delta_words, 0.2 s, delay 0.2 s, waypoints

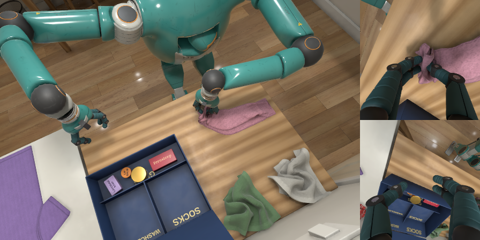R -349 662 244, 1 100 1, 57 -1 82, 52, tips 0 -35 145, 12 34 147, -12 34 147. L 19 821 384, -12 99 6, 88 14 -46, 5, tips 0 19 145, 12 -3 147, -12 -4 147. Base. Camera 852, -9 92 38, 100 9 0

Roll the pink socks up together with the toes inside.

R right 0 tipaway 0t500500500i500500500m500500500 L right 7 up 12 near 4 tipaway 6 tipleft 12 close 5t500489496i500510495m500509496 B500500500
